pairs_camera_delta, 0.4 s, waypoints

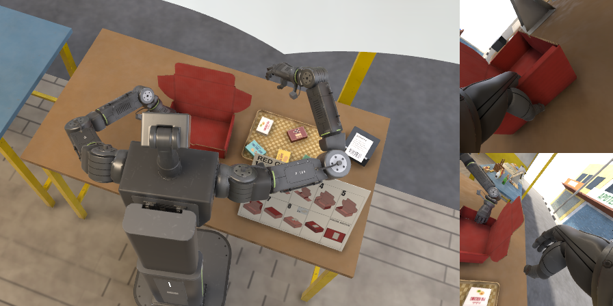R 161 -258 1690, -23 28 93, -70 -71 4, 37, tips 12 14 104, 18 64 106, 3 64 105, -11 63 102, -23 66 92. L -259 -110 1968, -4 47 88, -96 -26 10, 3, tips 13 -30 103, 17 -46 105, 3 -46 105, -11 -46 102, -23 -46 91. Base. Camera 2533, 4 -45 -89

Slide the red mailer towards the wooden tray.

R: position x=+0 y=+0 z=+0 grip=+1 thumb thumb_x=+0 thumb_y=+1 thumb_z=+0 middle middle_x=+0 middle_y=+1 middle_z=+0 ring ring_x=+0 ring_y=+0 ring_z=+0 little little_x=+0 little_y=+0 little_z=+0 | L: position x=+25 y=-49 z=+26 rotation rx=+0.1 ry=-1.2 rz=-2.2 grip=-3 thumb thumb_x=+1 thumb_y=-32 thumb_z=-18 index index_x=-1 index_y=+22 index_z=-12 middle middle_x=+1 middle_y=+7 middle_z=-3 ring ring_x=+0 ring_y=+3 ring_z=-2 little little_x=+0 little_y=-1 little_z=+0 | base forward=+0 left=+0 turn_left=+0.0
